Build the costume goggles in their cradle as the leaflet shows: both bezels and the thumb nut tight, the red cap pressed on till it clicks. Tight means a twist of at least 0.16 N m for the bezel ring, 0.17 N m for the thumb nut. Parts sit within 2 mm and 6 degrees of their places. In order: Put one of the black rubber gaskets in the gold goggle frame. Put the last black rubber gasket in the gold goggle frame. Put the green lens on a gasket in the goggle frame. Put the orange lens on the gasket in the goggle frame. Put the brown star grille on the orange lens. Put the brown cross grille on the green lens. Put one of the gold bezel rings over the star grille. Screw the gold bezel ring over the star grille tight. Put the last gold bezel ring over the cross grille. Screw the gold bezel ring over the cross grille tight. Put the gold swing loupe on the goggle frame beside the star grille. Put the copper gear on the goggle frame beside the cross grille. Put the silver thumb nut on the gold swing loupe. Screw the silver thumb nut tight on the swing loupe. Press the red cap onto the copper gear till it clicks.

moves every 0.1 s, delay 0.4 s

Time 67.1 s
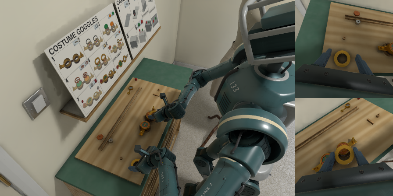C546 R509713425454572551574500567057e571680462 L487715358443576532549501587075e522643272

hold
R494500505
R489501511
R487501514
R489502512
R492502509
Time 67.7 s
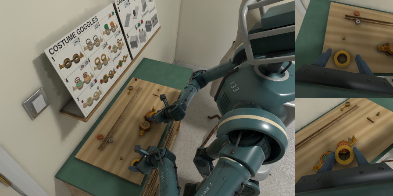C546 R510713424454572551574500567057e572681462 L487715358443576532549501587075e522643272

R495503506
R497504503
R499504501
R500504500
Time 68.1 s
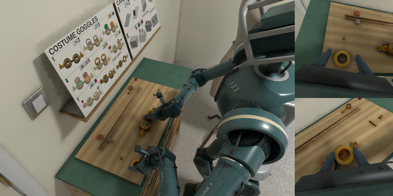C546 R505714429454573551574500567057e571679464 L487715358443576532549501587075e522643272

R500505500
R500505499
R501504499
R501503499
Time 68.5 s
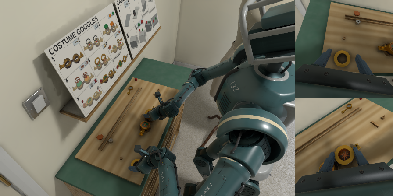C546 R503716431454572551574500567057e571679464 L487715358443576532549501587075e522643272

R500503500499500500500
hold
hold
hold
